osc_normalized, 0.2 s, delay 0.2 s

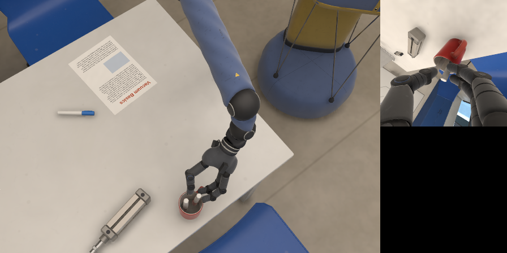R 1001 -548 135, 60 -38 -70, 5 90 -44, 24, tips 0 -25 177, 15 16 176, -15 26 179. Camera 1332 -573 1421, -39 -2 -92, -13 99 3

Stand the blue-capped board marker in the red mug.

[-0.048, -0.012, 0.207, -0.028, 0.008, 0.015, 0.61, 0.000, 0.000, 0.000, 0.000, 0.004, 0.006, 0.000, 0.000, 0.000]
